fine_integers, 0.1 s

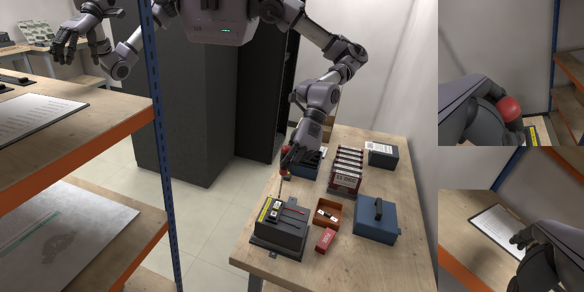R 536 -224 543, 26 -1 -97, 97 5 26, 96, tips 15 -12 123, 26 105 124, 5 106 125, -16 106 122, -40 102 103. L 436 394 290, 9 -40 -91, -98 -21 -1, 24, tips 16 -28 124, 22 -67 125, 5 -66 124, -12 -43 56, -28 -41 51. Base. Camera 1144 476 755, -79 -33 -52, -39 92 0
53592,-22360,54285,20188,21282,2492,9600,1501,-1204,12307,2592,10542,12444,500,10633,12532,-1610,10618,12174,-3972,10202,10318,43560,39431,28987,22137,-17852,4787,2377,1559,-2763,12376,2224,-6665,12480,500,-6615,12404,-1181,-4324,5564,-2782,-4053,5082,0,0,0

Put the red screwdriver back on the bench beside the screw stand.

53593,-22365,54291,20182,21274,2486,9600,1499,-1201,12307,2592,10539,12445,500,10631,12533,-1610,10615,12175,-3972,10200,10320,43521,39416,28989,25727,-13497,5633,862,1980,-6280,10863,2027,-4702,11793,500,-4771,11548,-1162,-4331,5565,-2763,-4062,5083,-10,2,2
